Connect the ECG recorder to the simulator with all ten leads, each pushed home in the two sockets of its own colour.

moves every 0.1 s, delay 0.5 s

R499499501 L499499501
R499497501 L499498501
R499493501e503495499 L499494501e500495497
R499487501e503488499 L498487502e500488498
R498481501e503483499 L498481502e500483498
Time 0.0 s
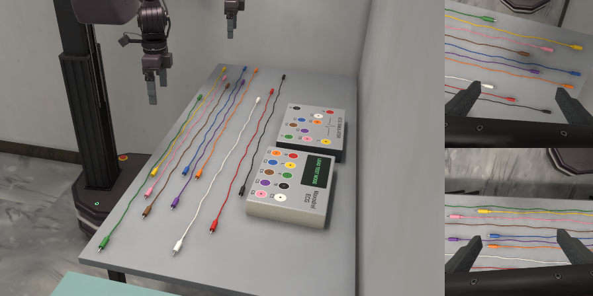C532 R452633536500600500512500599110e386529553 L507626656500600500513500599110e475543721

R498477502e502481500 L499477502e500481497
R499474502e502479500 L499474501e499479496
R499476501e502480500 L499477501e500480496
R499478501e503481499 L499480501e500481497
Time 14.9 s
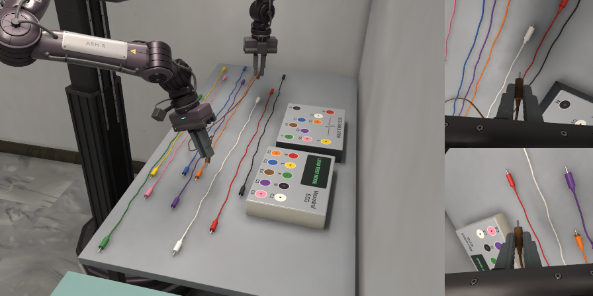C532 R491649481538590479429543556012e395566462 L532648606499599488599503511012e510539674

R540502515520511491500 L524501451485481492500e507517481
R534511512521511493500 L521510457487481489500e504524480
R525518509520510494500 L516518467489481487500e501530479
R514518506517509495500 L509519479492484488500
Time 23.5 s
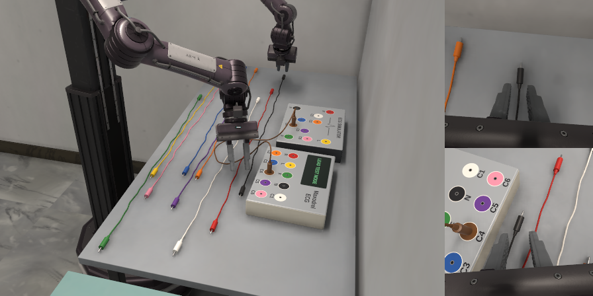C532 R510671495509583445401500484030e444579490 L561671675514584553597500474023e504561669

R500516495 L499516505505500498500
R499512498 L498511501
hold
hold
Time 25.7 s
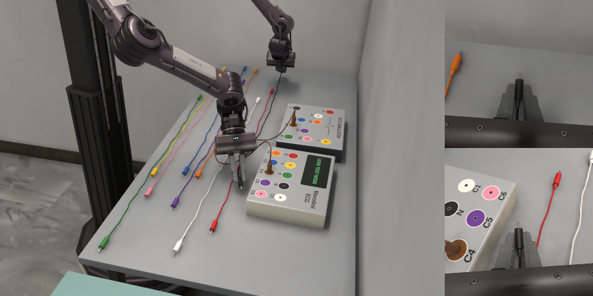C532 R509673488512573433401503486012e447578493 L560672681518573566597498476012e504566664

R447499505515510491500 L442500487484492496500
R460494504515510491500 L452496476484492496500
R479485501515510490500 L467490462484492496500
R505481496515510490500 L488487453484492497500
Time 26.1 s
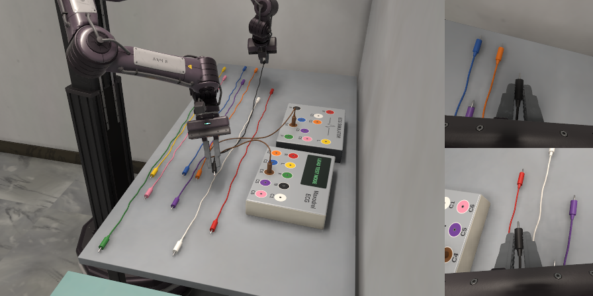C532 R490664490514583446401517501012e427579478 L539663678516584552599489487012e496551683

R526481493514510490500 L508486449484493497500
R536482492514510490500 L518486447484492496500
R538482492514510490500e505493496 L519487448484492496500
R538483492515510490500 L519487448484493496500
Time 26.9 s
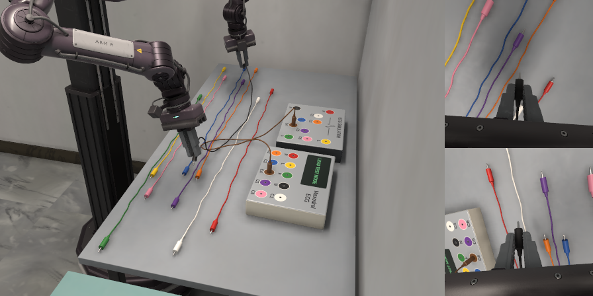C532 R482654489529593479416535542012e401564460 L520656647519597512596479520012e489535692

R541492492515511491500 L520488448484492496500
R540493492515511491500 L523489451484493496500
R539495492515510492500 L528489454484493496500
R540499492515510492500 L537490462484492495500
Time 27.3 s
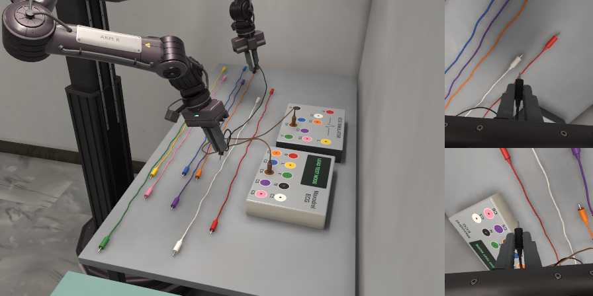C532 R500647485540592494430535562012e404562459 L529651624525596491591480536012e491539690

R540504493515511493500 L545493472484492495500
R534512494515511493500 L545503482484492496500
R526518495515511493500 L538515490484492496500
R516518496513510494500 L524520496487494496500
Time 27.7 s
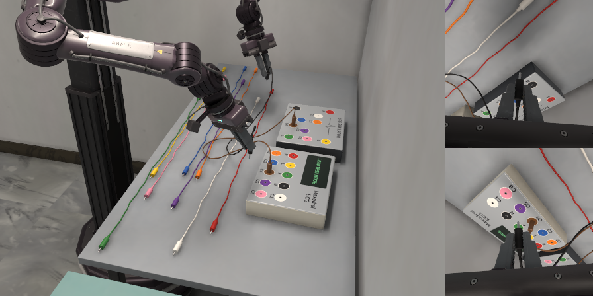C532 R518644482551585507445526579012e409565461 L539646602533590472585485550012e494546686

R507514499511508496500 L510518499490495496500
R501508500507505497500 L501511501494496497500
L499504501
hold
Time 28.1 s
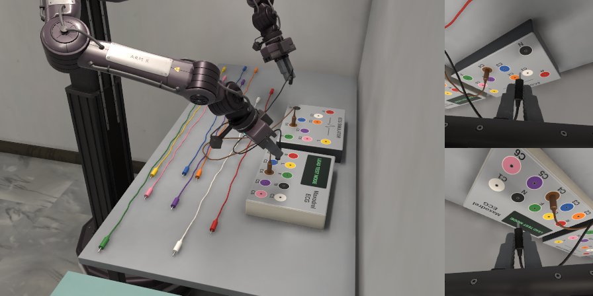C532 R535648479562577517461511591012e418571467 L558646590542579456577494563012e496554681

L499500500
hold
hold
hold
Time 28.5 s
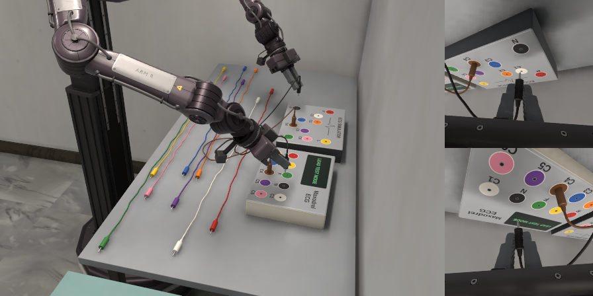C532 R538653478568570521471500596012e421576472 L563653589549571449573499569012e495560678

hold
R498509500 L498509500
R498518501 L497518500
R499521501 L498521500499500500500
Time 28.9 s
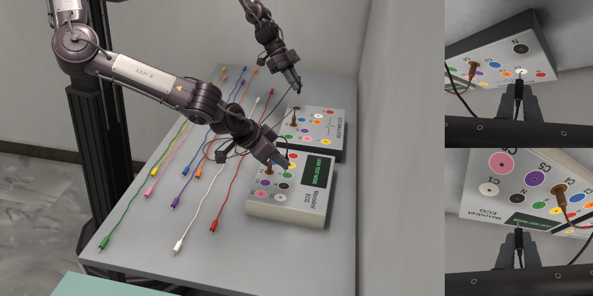C532 R538654478568570521471500596012e421576472 L563653589549571449573499569012e495561678

R499518500 L499519500
R499514500 L498514500500500500500e503507491
R498510501 L498510501
R498507500 L499507500
R498505500 L499505500
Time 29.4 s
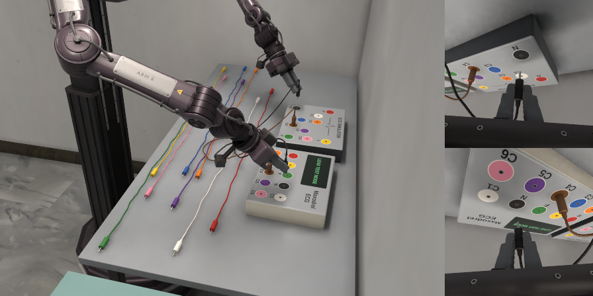C532 R538658478568570521471500596012e422577473 L563657589549571449573499569012e495563677

R498503500
hold
hold
R498504500 L498504500
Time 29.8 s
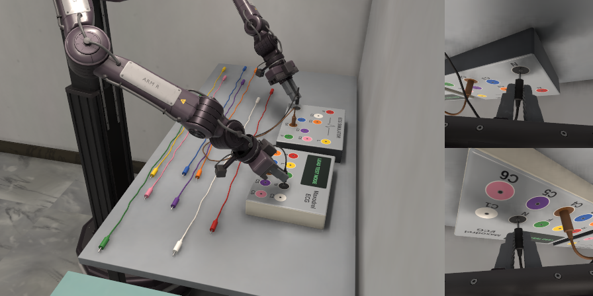C532 R538664478568570521471500596012e425579477 L563664589549571449573500569012e495566674

R498510500500500502500 L498510500501500501500
R497514500 L498513501
R497514499499500502500 L497513501
R496515499499500503500 L497514501502500502500
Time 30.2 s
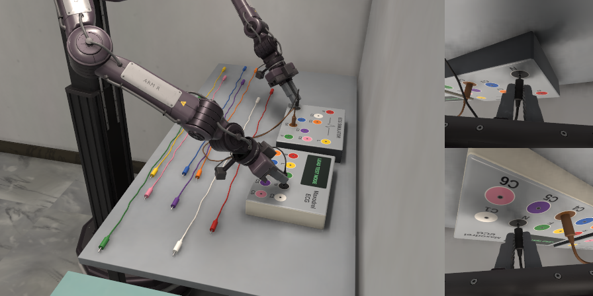C532 R538666478569570521471500596012e426579477 L563665589549570448573500569012e495567673

R496514499499500504500 L497514502503500503500
R496515499 L496516502
R496516499
hold
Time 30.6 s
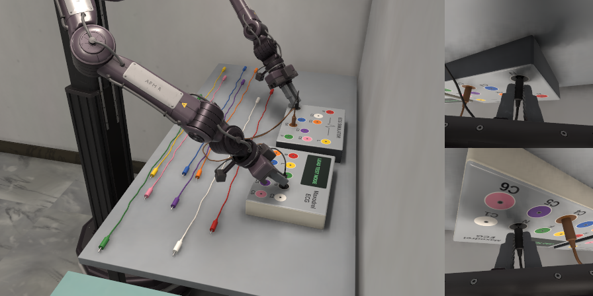C532 R538667478569570521471500596012e428579478 L563667589549570448573500569012e495569672

hold
R496507499499500503500 L497508501503501503500
R497500500500500502511 L498501500502501502511
R498498500 L498499500
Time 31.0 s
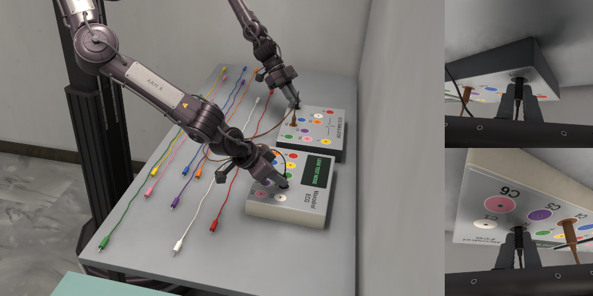C532 R538668478569570521470501596012e430579480 L563668589550569448572500569012e495570670

hold
hold
R498498500 L498499500500500500500
hold
R498498500 L498497501
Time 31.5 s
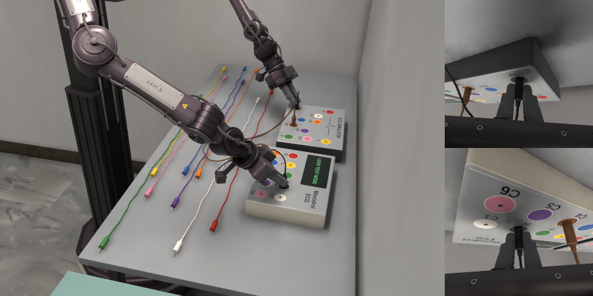C532 R539668478568570521470500595012e428580479 L563668589549570448573500568012e494569672

R496491499 L497490503
R493483498499500500500 L494481506501500500500
R488472498493499500500 L490469510506502501500
R483464497487497500500 L486460514511505502500
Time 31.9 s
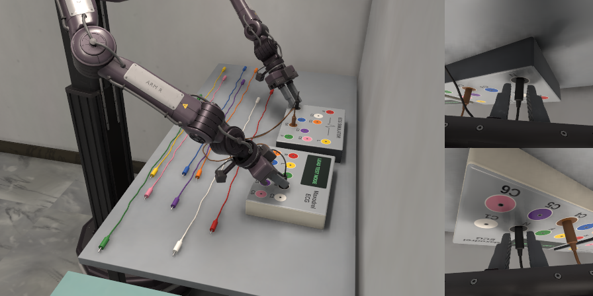C532 R538668478568571521470500596023e428580478 L563668589548571448573500568023e494569672

R478463497481494502500 L483461522515509503500
R472468498477492505500 L479469530519511505500
R466478500477491508500 L476482536520512505500
R460488502478490509500 L475494540520512504500
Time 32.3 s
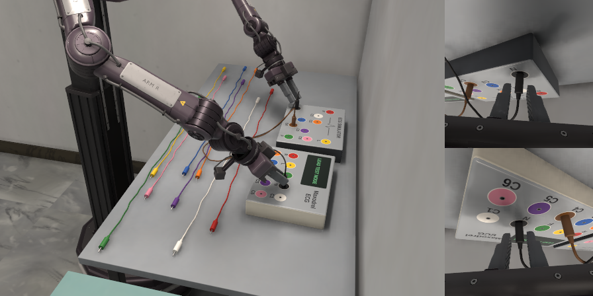C532 R537664477567571521470501595023e424579476 L562663590548571449573500568023e494566675

R457497504478489511500 L474502542520512504500
R457503505478489512500 L474504542520513504500
R457505504479489512500 L473506543520513505500
R457507504480490513500e496493496 L473507543520513504500
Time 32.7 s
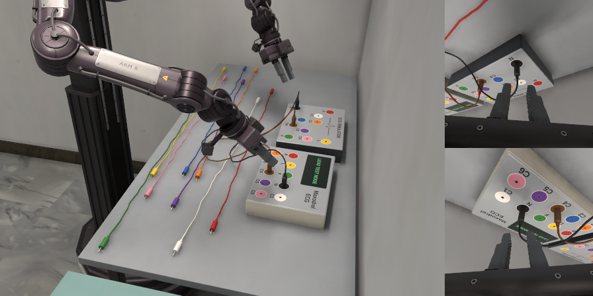C532 R528649476564577506463525589023e411573467 L554648600539583461581489558023e495550684

R458510504480490515500 L474508541520513504500
R459513504481491516500 L475511541520512504500
R460518505482491517500 L475516540520512505500
R463522504482491518500 L476521537520512505500
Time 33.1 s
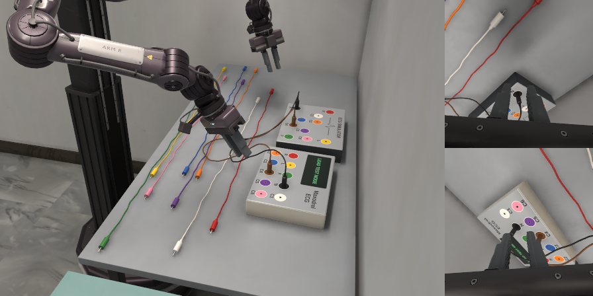C532 R510647478551585487444545570023e403566462 L543647618529594481591480537023e493541688

R465526503484493520500 L477526535520512505500
R469529502486494521500 L479529533520511505500
R473528502490496523500 L482528529520510506500e508530483
R477524502494499524500 L484525524520510506500
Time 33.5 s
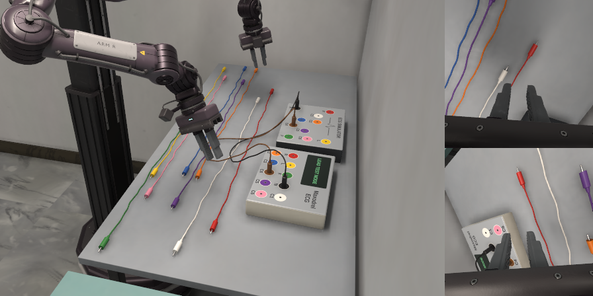C532 R491651479536588467425548546023e402565461 L532651636521598505597478512023e492539689

R482518502498501521500 L489518517517508505500
R487512502501503516500 L491511511513506505500
R492506501502503509500 L495505505
R496502500501501503500
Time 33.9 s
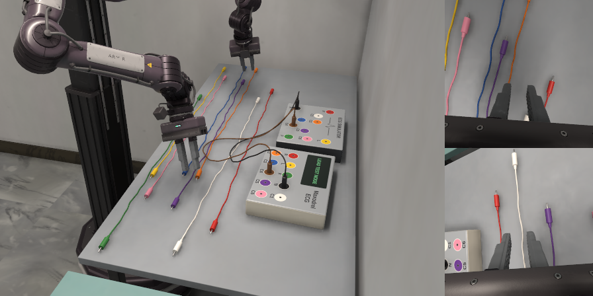C532 R477662481515585449408531525023e406573467 L523662652517594531598486489023e493547686

hold
hold
R497506491493500501500 L502505511507500498500
R495514482487500503500 L504512522514500496500
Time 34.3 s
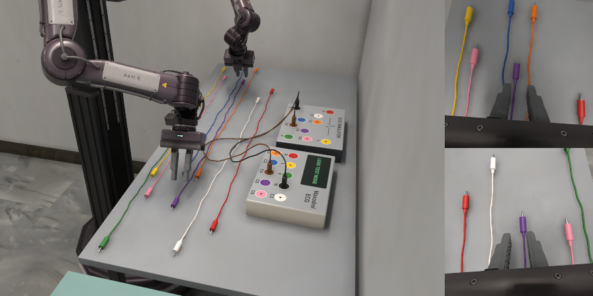C532 R469670482489583446403503525023e409589484 L518671660514584552597499474023e496559679

R496519481487501503500 L503517521514500496500
R497520487490501502500 L502518514511500497500
R498518493494500501500 L500517507506500498500
R498515498 L498514502502500499500
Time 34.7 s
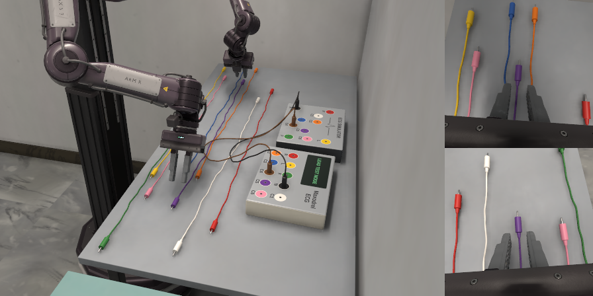C532 R468671482486583447403500525023e409590486 L517671661514584553597500474023e496560678

R498508500 L498508500
hold
hold
R499501500500500500478 L499500499500500500478
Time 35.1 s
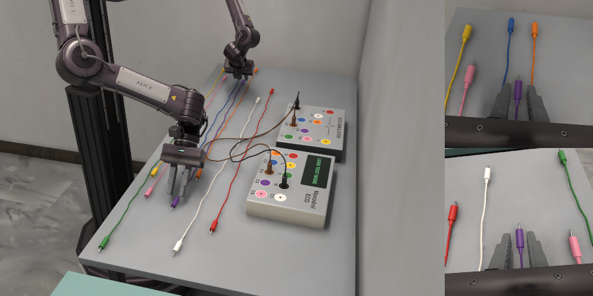C532 R467679475482572433403500526023e418587484 L519678669518572567597500474023e496569671

hold
hold
hold
hold
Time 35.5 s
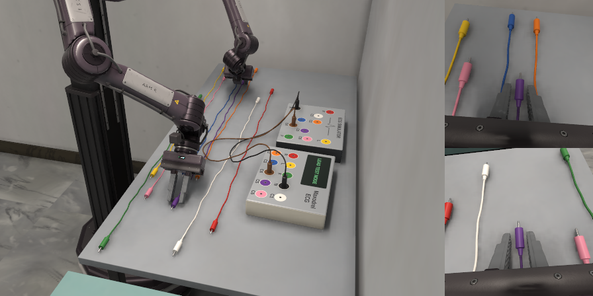C532 R467682474482570431403501526023e421587485 L519682669519570569597500474022e496571668

hold
hold
hold
R500495499 L500489499
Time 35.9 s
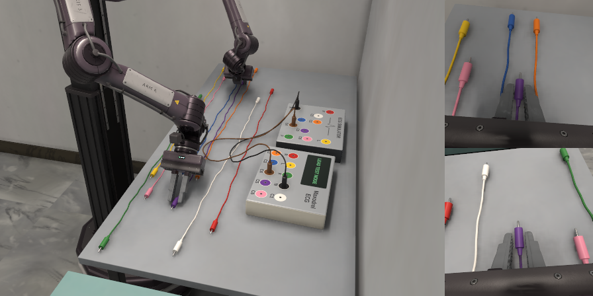C532 R467682474482570431403500526012e421587485 L519682669519570569597500474012e496572668

R500487500501500498500 L501477496498500500500
R501477500504499495500 L503464485494502498500
R503470501506498490500 L505457473488505495500
R506467500509498485500 L508460463482506493500
R510468501512499483500 L510466455478507492500
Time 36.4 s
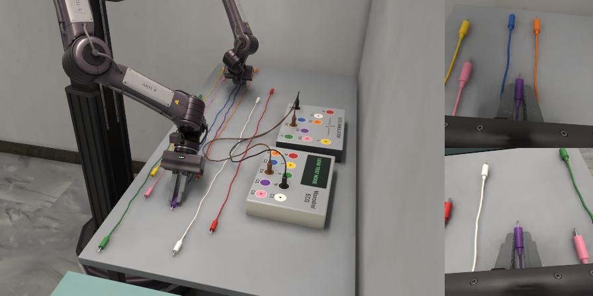C532 R467682474482570431403500526012e421587485 L519682669518570569597500474012e496572668

R516471501513499483500 L512473450477507492500
R520474502514500483500 L513477447476506493500
R523476503516501484500 L514481445475504494500
R525478504517502485500 L514485444474503495500
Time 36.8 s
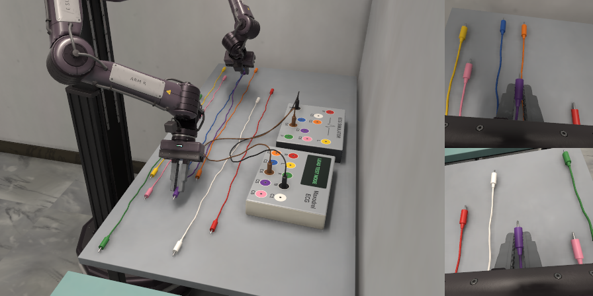C532 R469672475491576436403509524012e413585480 L521667661525578558595492470012e495563676

R526480504517503486500 L514487444473500496500
R528482503517505486500 L515487445474496498500
R529484503518507487500 L515488444476490500500
R530486504518507489500 L515489444478486502500e512516486
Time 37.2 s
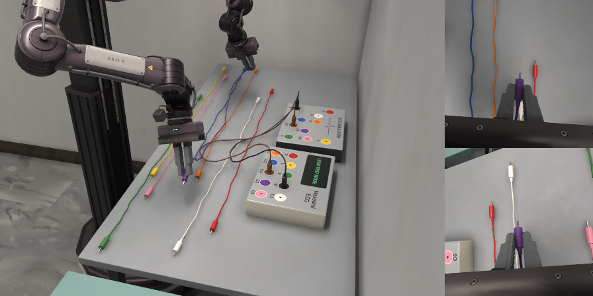C532 R476659475513587453408528528012e404574467 L527655639538589526590471468012e494548685

R530487503518508490500 L516490445482483503500
R531488504518510491500 L518490446485480504500
R531490504518511491500 L520492447487478504500
R531492505517511492500 L523493449489477503500
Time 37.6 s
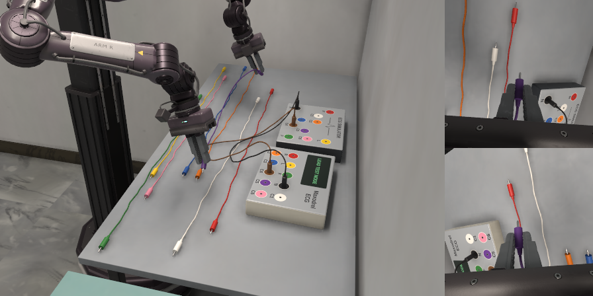C532 R488651477530592475418538542012e399566462 L533650615542591493589458486012e493544687

R531494504517512492500 L525495450489477502500
R532496505517513492500 L527496450488477501500
R530502505517513492500 L527499451485479499500
R529507504516513492500 L527502452482482498500e505516467
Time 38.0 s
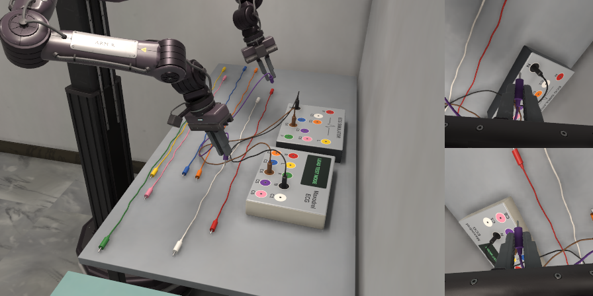C532 R502646479541591495431535563012e400567462 L541646591541589481590463522012e499553679

R522513503516513492500 L523511459479488498500e502510479
R515517503516512492500 L518518468476495497500
R508516503514510493500 L512518481479499497500
R503510502510507494500 L507513492484502497500
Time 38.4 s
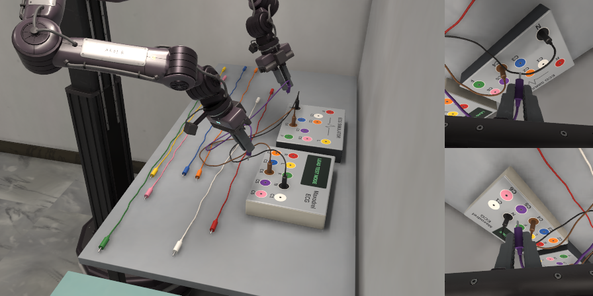C532 R517644480552585510448523582012e405571465 L553644568545587480577473557012e505568661

R500504501505504497500 L502507498490502498500
R499501501 L499503501
hold
hold
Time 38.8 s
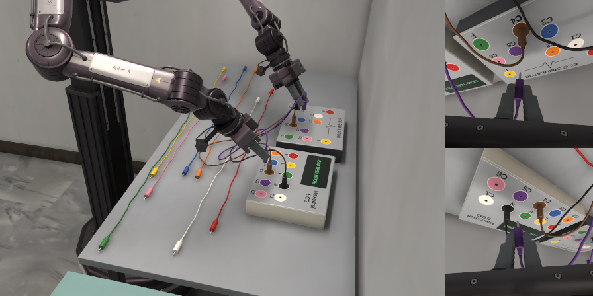C532 R526651481564575519466506594012e408578471 L562650551551577462567492574012e505573651

hold
hold
L499499502
L499499503
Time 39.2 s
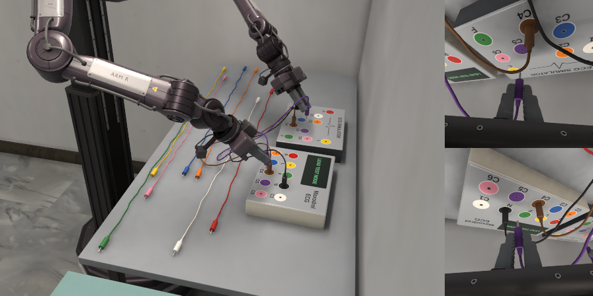C532 R527653482568571520471500596012e407580474 L564653550552571452568500574012e503575652

L499499502
hold
hold
hold
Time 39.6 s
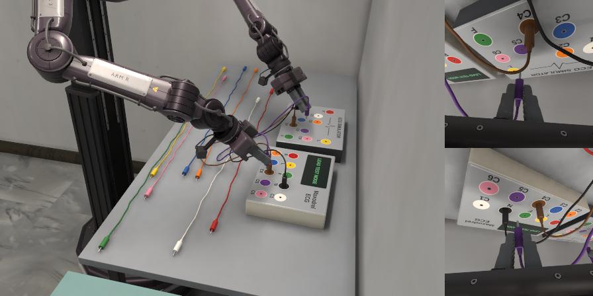C532 R527653482568571520471500596012e407580474 L564653550552571452568500573012e503575652

hold
R499509501 L499508501
R499518502 L499518501
R499521502 L499521500
R500518500 L499518500
R499515500 L498514501
R499511501 L498510501
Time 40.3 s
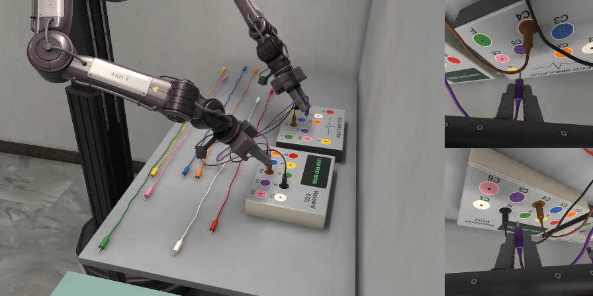C532 R527653482567571520471500596012e407580474 L564653550552571452568500573012e503575652

R499507501 L499507501
R499504500 L500505501
R499503501 L500503502
R499503501500500500500 L500502501
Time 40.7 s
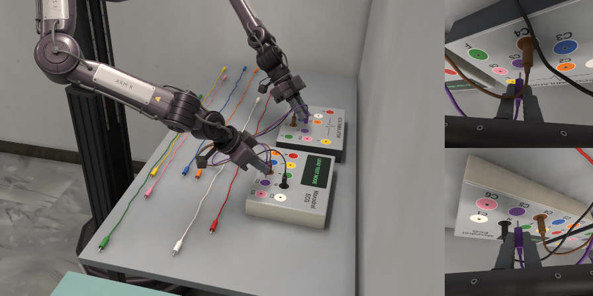C532 R527661482567571520471500596012e410583476 L564661550552571452568500573012e502578649

hold
hold
hold
hold
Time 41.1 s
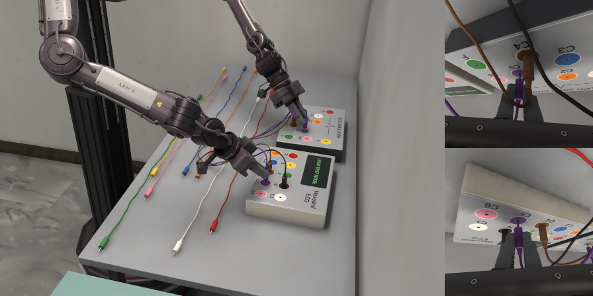C532 R527665482568571521471500596012e412583478 L564665550552571452568500574012e501579647

hold
hold
R499505500 L499506501
R499511500500500501500 L499512502
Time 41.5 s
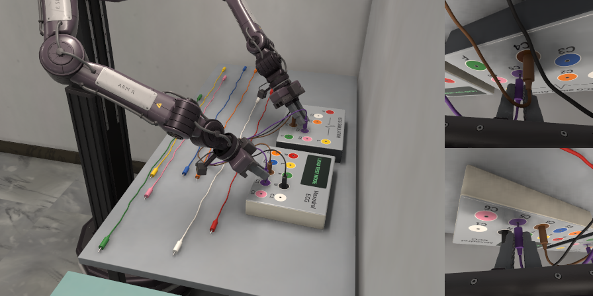C532 R526665482568570521471500596012e412584478 L564665550552571452568499574012e501579647

R499514500499500502500 L499514502501500501500
R498514500 L498515503
R498516500499500503500 L498516503501501502500
R497516500 L498517503
R497513500
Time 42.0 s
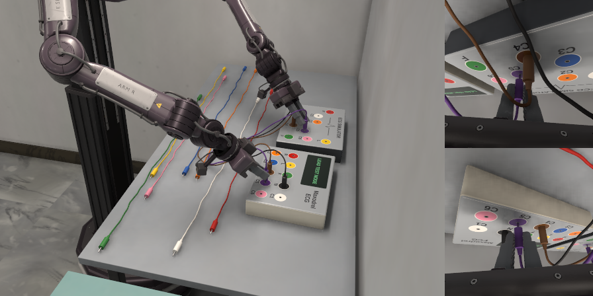C532 R526665482568570521471500596012e412584478 L564665550552571452568500574012e501580646

L497514504501500502500
R496514500
hold
hold
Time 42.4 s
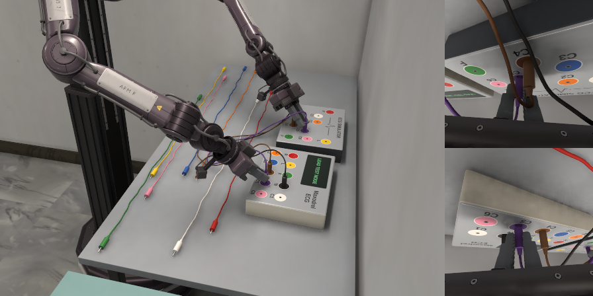C532 R527668482569570521470501595012e414584479 L564667550552571453568499574012e501580644

hold
hold
hold
R498506500 L498507503501500500500
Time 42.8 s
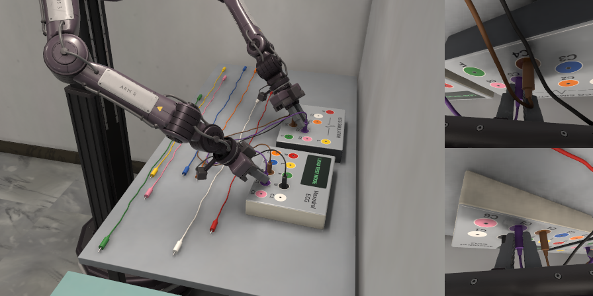C532 R527668482569569521470501595012e414584479 L564667550552571453568500573012e501581644

R499499500500500502500 L499501502500500499500
R499498501 L499499501
R499497501
hold
hold
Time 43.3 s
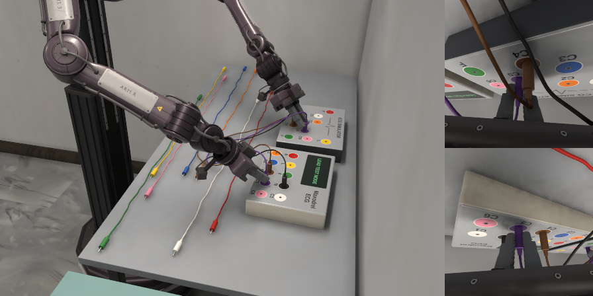C532 R527668482569570521470501595012e414584479 L564667550552571452568500573012e501581644

R499497501500500500511 L499499502499500499511
hold
hold
hold
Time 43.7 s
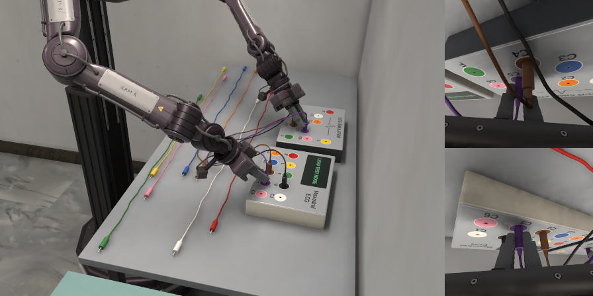C532 R527668482568571521470500595012e413584479 L564667550551572453568499573012e501581646

hold
hold
R498498500 L497495503
R496492500 L494485505
R493485499497499499500 L490472511502500501500
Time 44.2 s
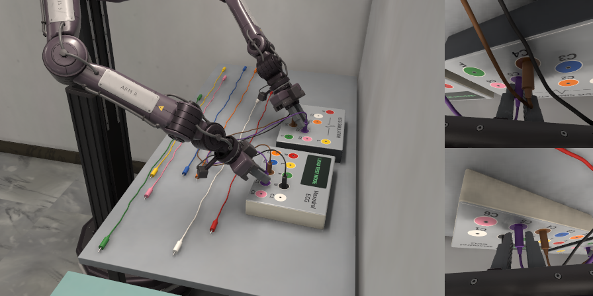C532 R527667482568571521470500595023e413584478 L564667550552571453568499573018e501580646

R490478499493496499500 L486459517506500502500
R488473499489494500500 L483457527510501503500e507477529
R487473500485492500500 L482466539514502504500e506475528
R485476502483490500500 L484480548516503505500e502477526
